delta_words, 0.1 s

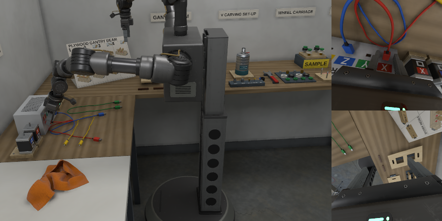R -254 464 1925, 0 100 0, 2 0 100, 110. L -597 727 1344, -39 92 -2, 4 -1 -100, 37. Base. Camera 1628, -1 45 89, 100 3 0

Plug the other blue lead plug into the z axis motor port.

R right 0 L right 20 up 23 away 5 ccw 1 tipright 1 B500500500
